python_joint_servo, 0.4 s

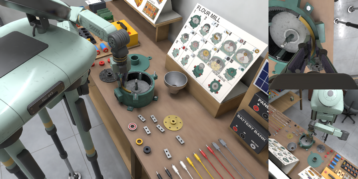R joints -49 115 52 145 46 89 -155, 393 -134 911, 0 0 -100, -77 64 0, 10. Torso joints 551. Base. Camera -224 -598 1651, 59 38 -71, 53 -85 0
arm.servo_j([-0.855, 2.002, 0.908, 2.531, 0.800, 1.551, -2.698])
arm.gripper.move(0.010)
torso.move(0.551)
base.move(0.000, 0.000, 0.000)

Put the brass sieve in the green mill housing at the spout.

arm.servo_j([-0.855, 2.002, 0.907, 2.530, 0.800, 1.551, -2.697])
arm.gripper.move(0.025)
